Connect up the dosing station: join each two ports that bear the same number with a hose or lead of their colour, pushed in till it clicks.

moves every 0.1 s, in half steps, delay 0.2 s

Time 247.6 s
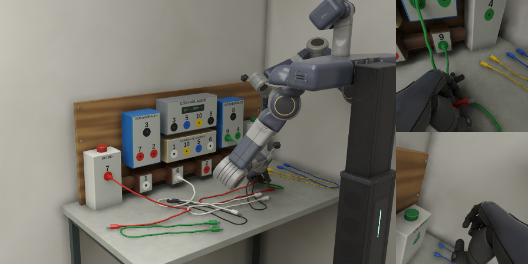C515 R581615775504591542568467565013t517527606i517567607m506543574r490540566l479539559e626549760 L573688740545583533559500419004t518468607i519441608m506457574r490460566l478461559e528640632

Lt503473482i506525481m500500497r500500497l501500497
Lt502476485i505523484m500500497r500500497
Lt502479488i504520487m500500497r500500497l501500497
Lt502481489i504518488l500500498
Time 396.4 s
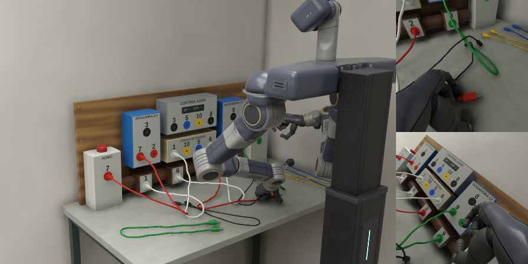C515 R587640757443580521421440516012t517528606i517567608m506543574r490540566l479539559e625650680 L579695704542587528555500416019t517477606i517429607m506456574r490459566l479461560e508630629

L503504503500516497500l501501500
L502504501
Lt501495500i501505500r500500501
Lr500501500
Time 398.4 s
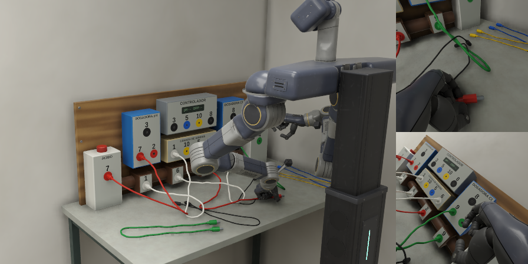C515 R587640757444580521421440516012t517528606i517567608m506543574r490540566l479539559e625650680 L579695705544587523545501411000t518463605i519440607m506456574r490460565l479461559e505627631

Li505522485m500500497r500500497
Lt505476482i505521487m500500497l501499498
Lm500500497r500500497l500500498
Lt505475481i505522486m500500497l500500498
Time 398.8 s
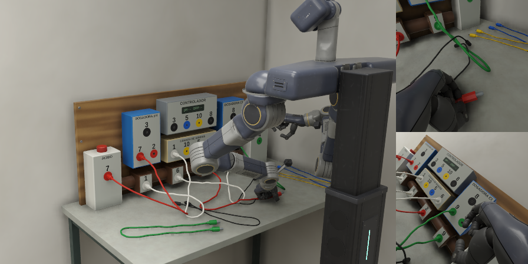C515 R587640757443580521421440516012t517528606i517567608m506543574r490540566l479539559e625650680 L580695705544587523545501410000t517460604i519444604m507456569r490460561l479461556e505627631

Lt505474479i505523484m500500497r500499497l500500498
hold
Lt506473478i506524483m500500497r500499498l500499498
hold
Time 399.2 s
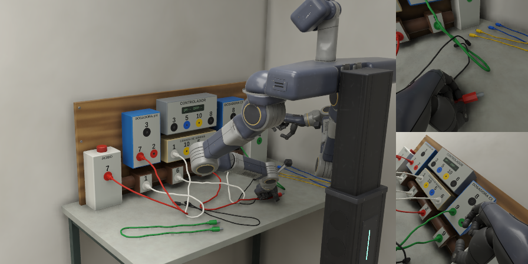C515 R587640757443580521421440516012t517528606i517567608m506543574r490540566l479539559e625650680 L580695705545587523544500410000t516460605i519444605m507456566r490459559l479460553e505627631

Lm500499498r500499498
hold
Lm500499499l500499499
Lr500499499
hold
Lt505476481i505522486m500500501
Lt503489492i502510495m500501505r500502502l500501501
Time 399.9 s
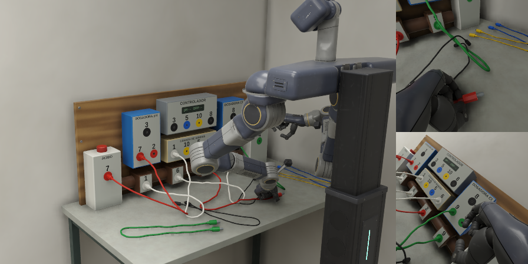C515 R587640757443580521421440516012t517528606i517567608m506543574r490540566l479539559e625650680 L580695705545586523544500410000t516460605i519444605m507455563r490457557l478459551e505627631

Lt501505499i499495501m500501509r500502506l501502506
Lt501512501i498489503m500501509r500503506l501502508
Lt501513501i498488503r500501508l501501507
Lt502513503i499491502r500500507l500500505
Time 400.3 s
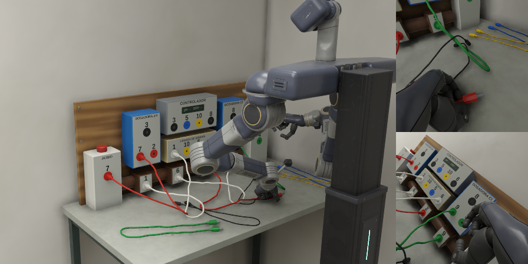C515 R587640757443580521421440516012t517528606i517567608m506543574r490540566l479539559e625650680 L580695705545586523544500410001t516464604i518440606m507456571r490460561l479461556e505627631

Lt501504501i500498500m500500502r499499506l500500504
Lt500499500
Ll500499502
Li500501500
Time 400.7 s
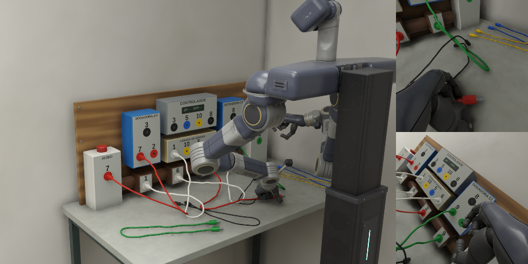C515 R587640757443580521422440516012t517528606i517567608m506543574r490540566l479539559e625650680 L580695705545587523545501411015t518474607i517433608m507457574r490461567l479462561e505627631

Lr500499502
Ll500499500
L497502500r500499501
L497496500l500500499
L500482497r500499500
L499466492
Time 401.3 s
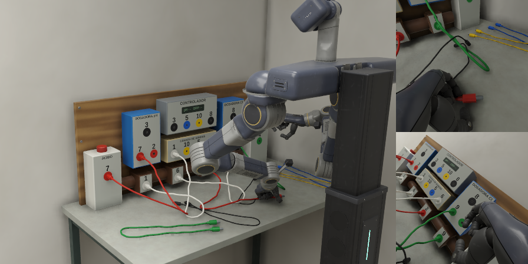C515 R587640757443580521422440516012t517528606i517567608m506543574r490540566l479539559e625650680 L580695705544587523545501411013t517473606i517433608m507457575r490460568l479460561e505627631

L501458483r500500499l500500499e482480503
L502456476r500500499
L501462474r500501499
L503474479
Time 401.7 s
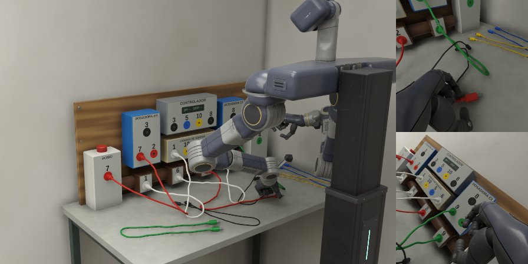C515 R587640757443580521421440516012t517528606i517567608m506543574r490540566l479539559e625650680 L580688703545586523545500410013t517473606i517433608m507457575r490459567l479461560e502624631

L502484486r500500499
hold
hold
hold
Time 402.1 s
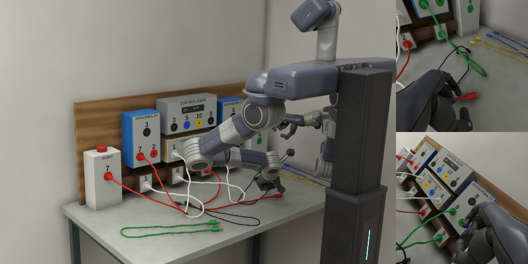C515 R587640757443580521421440516012t517528606i517567608m506543574r490540566l479539559e625650680 L580683699545586523545500411013t517473606i517433608m507457575r490460566l479461560e500623630

L503508508500502500500
L507516519500504500500
L510526532501506498500
L512534539501508498500e520500525
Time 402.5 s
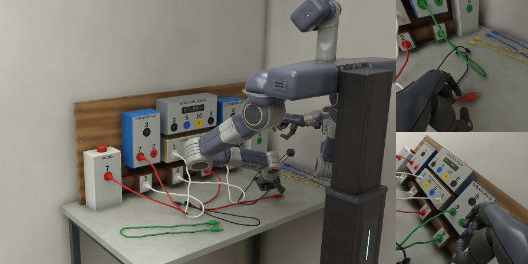C515 R587640757444580521421440516012t517528606i517567608m506543574r490540566l479539559e625650680 L581685701545586522543500410013t517473606i517433608m507457575r490460566l479461560e502623631

L510540532e522502521
L506536521501502498500t500496500i500504500
L503528508t500495500i500505500
L501518498i500505500
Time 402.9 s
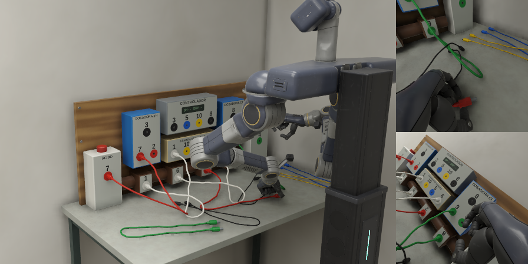C515 R587640758444580521421440516012t517528606i517567608m506543574r490540566l479539559e625650680 L583693709547586520540500408012t517472606i517434608m507457575r490460566l479461560e506624635

L500508497i500505500
Lt500498500i501505500
Lt500503500i501505500
Lt501496498i501506497m499500500
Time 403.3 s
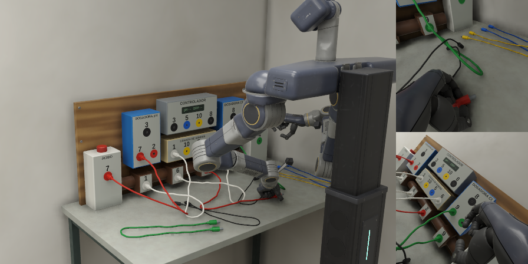C515 R587640757443580521421440516012t517528606i517567608m506543574r490540566l479539559e625650680 L583695709547586520540500408005t517468607i518440608m507457574r490460566l479461560e507626634

Lt502483491i503517489m500500498r500500497l500500498
L501502496t504472483i506524481m500500497l501500497
Lt504472481i506525480m500500497r500500497
Lt503476485i504522484m500500497r500500497l501499497
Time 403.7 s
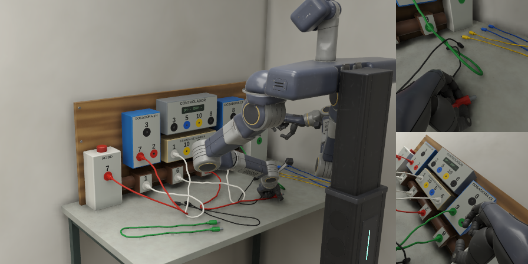C515 R587640757443580521421440516012t517528606i517567608m506543574r490540566l479539559e625650680 L583695709547586520540500408003t518467606i519443607m506456572r490460564l479460558e507626634

Lt502479488i504520487m500500497r500500497
L500492497t501483491i503517490m500500497r500500497l500500498
L500484497t501486492i503515491m500500497r500500497l500500498
L500464500i502515491m500500497l500500498e487478512
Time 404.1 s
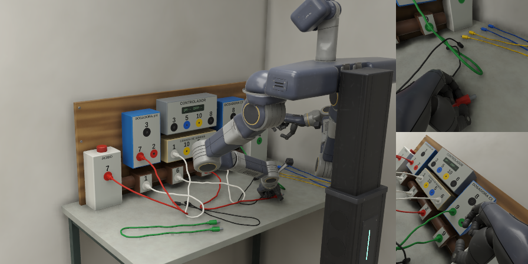C515 R587640757443580521421440516012t517528606i517567608m506543574r490540566l479539559e625650680 L583695709547586520540500408002t518466606i519442608m506456568r490460561l479460555e507626634

L498442499t502486492m500500497r500499497l500499498
L487426494496494499500m500500497l500499498
L468418491493484496500m500499498l500499498e466460503
L446420486488472492500t502484491i502516490r500499499e459462489
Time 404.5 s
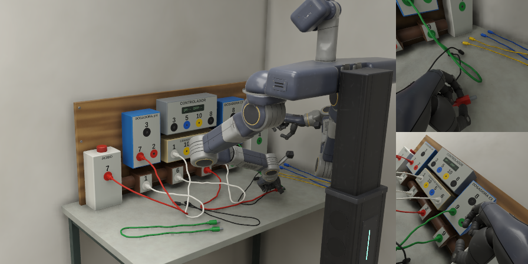C515 R587640757443580521422440516012t517528606i517567608m506543574r490540566l479539559e625650680 L582684708547586520541499409002t518466606i520442608m506456564r490459557l478459552e503621636

L423426479483460489500t502481488i502519487e455470472
L406430475480452486500t503478486i504522485r500499499e453476460
L399434474480448483500t504475483i506524482r499499499e454480453
L394442473483446483500t504473481i506526480e459486446
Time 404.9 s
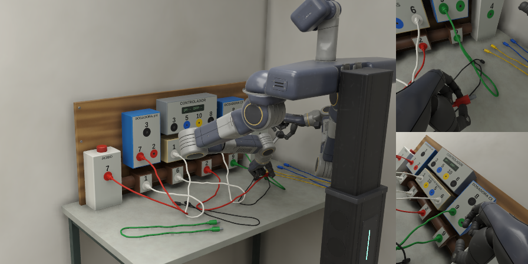C515 R587640757443580521422440516012t517528606i517567608m506543574r490540566l479539559e625650680 L567667705548585524564485425002t518466606i518442608m506455563r490458556l478458551e494614630

L391450473486446485500t505471479i507527478e464490443
L386460476491444492500t504472480r500499500e472494447
L382472478496444499500e478492455
L381482480496444505500e483492464
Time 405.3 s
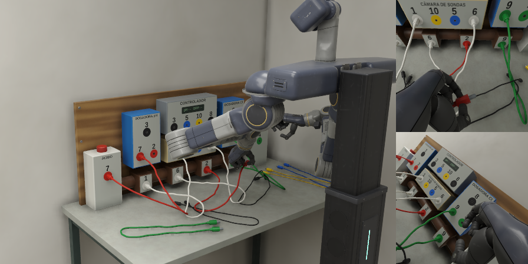C515 R587640757443580521421440516012t517528606i517567608m506543574r490540566l479539559e625650680 L543656700544582535586471458002t518465606i518442608m506455563r490457556l478458551e486611619

L378486483495444509500e488492474
L377486484494442510500e490492484
L380486484494442510500e492490491
L380488484494444508500t503474482i506526480m500499499e494490495
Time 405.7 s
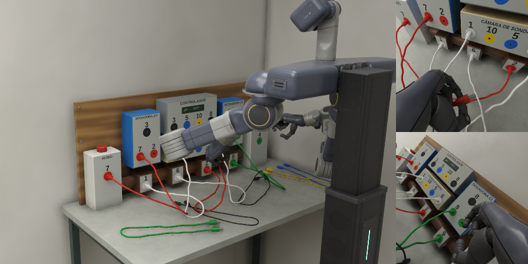C515 R587640757443580521421440516012t517528606i517567608m506543574r490540566l479539559e625650680 L515653697523586547597475498002t518465606i518442608m506455563r490457556l478458551e483610612

L380488484492444506500t504473480i507527478e496488502
L381488488492446506500t503476484i506524482r500499499l500499499e497486510
L387490493492448506500t503480487i505521485m500500499r500499498e499484520
L400496504493458505500t502484491i504518489m500500498l500499499e501484527
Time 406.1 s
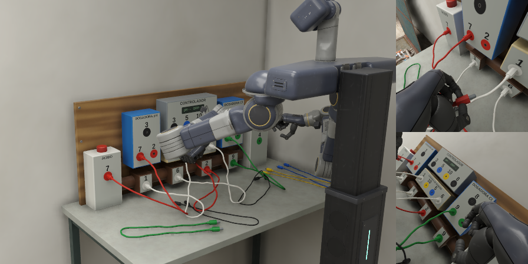C515 R587640757444580521421440516012t517528606i517567608m506543574r490540566l479539559e625650680 L488650694499589546590481540002t518465606i518442608m506454562r490457556l478458551e481607612

L416500518495470503500t501487493i503516491m500500499e504484532
L437506528496482502500t501483490i504518488e509488536
L454510535t502480487i505521485m500500501r500500501l501501501e511494536
L470512532t503477485i505523482e509496529
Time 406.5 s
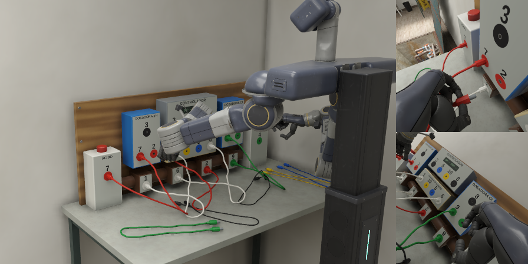C515 R587640757444580521421440516012t517528606i517567608m506543574r490540566l479539559e625650680 L468651697486591540577485561003t518466606i519442608m506454561r490456554l478457550e482604618

L483508523502500501500t503475483i506525480m500500501e507496522
L494502510t504473482i507526479
L499498502t503477485i506523482r500500499
Lt502481489i504520486m500500499r500499498l500499499
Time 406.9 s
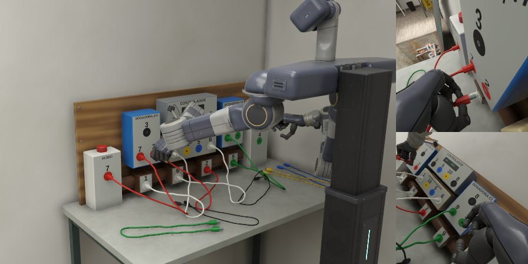C515 R587640757444580521421440516012t517528606i517567608m506543574r490540566l479539559e625650680 L464653703486591540577485562002t517466606i518442608m506454562r490456556l478458551e484603622

Lt501485492i503517490
Lt501487493i503515491
Lm500500501r500501500
hold
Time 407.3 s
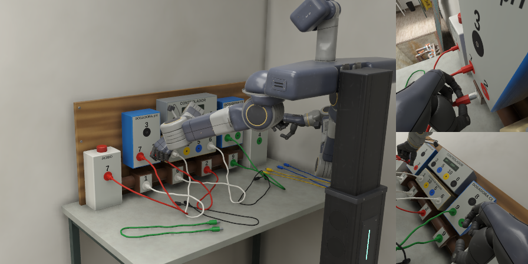C515 R587640757444580521421440516012t517528606i517567608m506543574r490540566l479539559e625650680 L464653703485590540577485562003t517466606i519442608m506454561r490456554l478457550e484603622

Lr500501501l500501501
L500498500
L496498505498494496500
L494498508498490493500
L494498510497488492500
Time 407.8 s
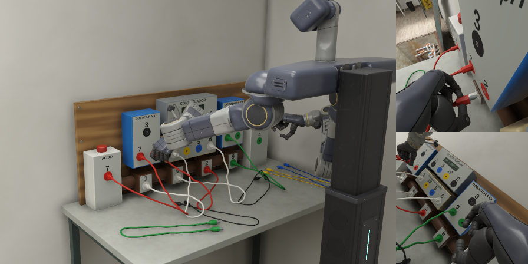C515 R587640757444580521421440516012t517528606i517567608m506543574r490540566l479539559e625650680 L463653703486591540577485562003t517466606i519442608m506454562r490457555l478458550e484603624

L494498508497488492500
L496498505
L497498503
L497498503
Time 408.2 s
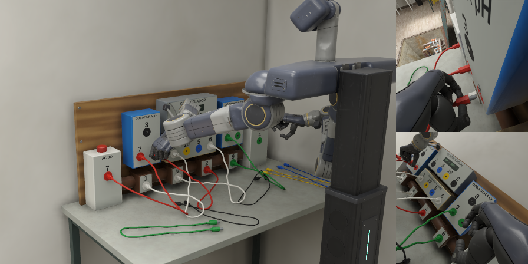C515 R587640757444580521421440516012t517528606i517567608m506543574r490540566l479539559e625650680 L462653705488592536570482569003t517466606i519442608m506454562r490457555l477458550e486602628

L496498502
L495498503
L496498505
L495498506
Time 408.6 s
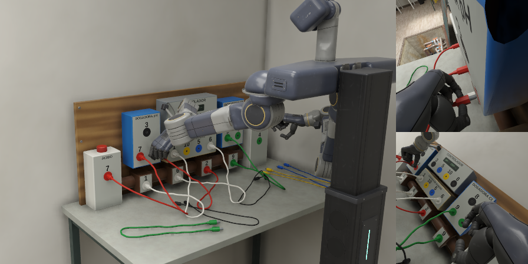C515 R587640757444580521421440516012t517528606i517567608m506543574r490540566l479539559e625650680 L461653706488592536570482569003t517466606i519442608m506454562r490457555l477458550e487601629

L495498506
L494498508t502485492i503517488l501500500
L494498508t503482490i504520486
Lt504479487i505522483
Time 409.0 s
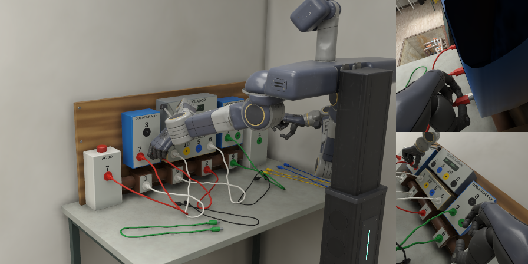C515 R587640757443580521421440516012t517528606i517567608m506543574r490540566l479539559e625650680 L460653707488592536570482569003t517466606i519442608m506454562r490457555l478458550e487601631

Lt504476485i505524481
Lt505473482i506526478
L499498502t505472481i507527477
hold
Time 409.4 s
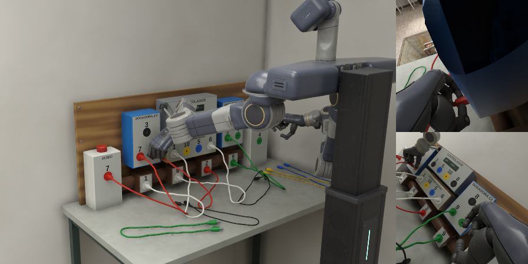C515 R587640757444580521421440516012t517528606i517567608m506543574r490540566l479539559e625650680 L459653708488592536570482569002t516466606i518442608m506454562r490457555l478458550e487601631

L498498506
L495498512500498500500
L493496515
L493496518500498500500
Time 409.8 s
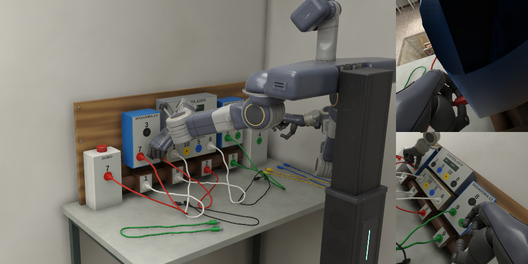C515 R587640757443580521421440516012t517528606i517567608m506543574r490540566l479539559e625650680 L459653708488592536570482570002t515465605i518442607m506454562r490457555l478458550e488600632

L490496521500498500500
L489496525502498501500i507528479
L488496526502498501500
L490496523502498501500
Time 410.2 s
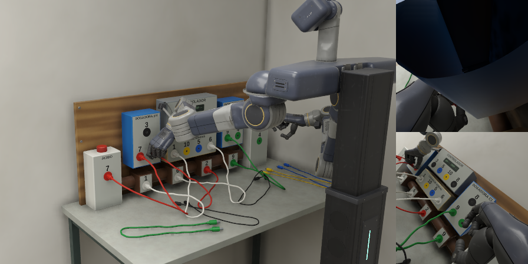C515 R587639757443580521422440516012t517528606i517567608m506543574r490540566l479539559e625650680 L458652710487593535567482572001t513463604i518440607m506454562r490457555l478458550e490599636

L490496523502500501500
hold
hold
L495496515t509480487i506527482
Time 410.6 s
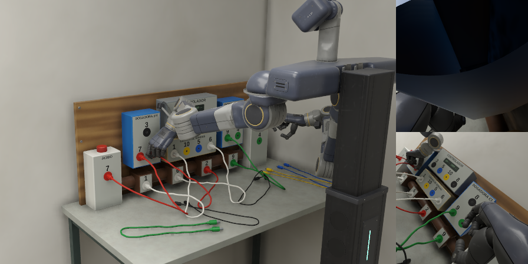C515 R587639756443580521422440516012t517528606i517567608m506543574r490540566l479539559e625650680 L458653711486593534565483574000t511461603i518439607m506454562r490457555l478458550e492599638

L498496509t504491495i502513494
L500496503t500501500i500501500
L504496498t500502500i500499500
L511488491t500503500i500498499e489492491
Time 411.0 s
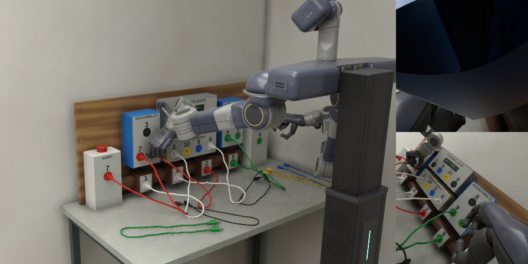C515 R587640757444580521421440516012t517528606i517567608m506543574r490540566l479539559e625650680 L458652711485592535566483573001t511462603i518439608m506454562r490457555l478458550e490599636

L520478480t500504500i500498499
L536464457t502507501i499497499m500501504r500501504l500501503
L553452435t505506502i500497499m500501506
L566450417t505505503i500499500r500502507l501502506e472506444
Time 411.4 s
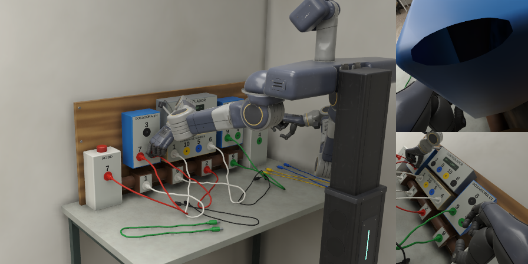C515 R587640758444580521421440516012t517528606i517567608m506543574r490540566l479539559e625650680 L460650709486592535566483573007t510466603i517434608m506454562r490457555l478458550e487599631

L570456409t504503502m500500506r500501503l500501503e476510442
L557468425m500500505e482504456
L539478449t502501500i500501500m500501505r500500502l500500502e485486474
L521488473t501500500m500501503e491482489
